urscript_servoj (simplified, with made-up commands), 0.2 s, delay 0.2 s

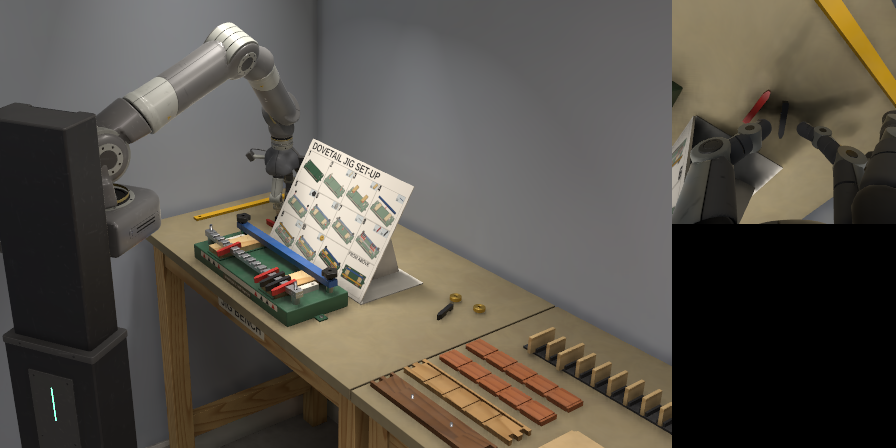R joints 29 61 29 78 -47 53 -11, 717 -117 56, 7 2 -100, 99 11 7, 34, tips 0 -29 175, 30 124 158, 0 28 178, -30 123 158. Torso joints 880. Base. Camera -1443 -1157 1053, 85 35 -40, 38 -92 0
servoj([0.5121, 1.0648, 0.5122, 1.3697, -0.8250, 0.9199, -0.1896])
rq_move(198)
set_thumb([0.000, -0.029, 0.175])
set_index([0.030, 0.124, 0.158])
set_middle([0.000, 0.028, 0.178])
set_ring([-0.030, 0.123, 0.158])
set_torso([0.880])
set_base([0.000, 0.000, 0.0000])

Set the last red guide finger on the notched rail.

servoj([0.4912, 1.2263, 0.6194, 1.0735, -0.9165, 1.3745, -0.8731])
rq_move(127)
set_thumb([0.000, -0.051, 0.175])
set_index([0.030, 0.125, 0.157])
set_middle([0.000, 0.049, 0.178])
set_ring([-0.030, 0.124, 0.157])
set_base([0.000, 0.000, 0.0003])
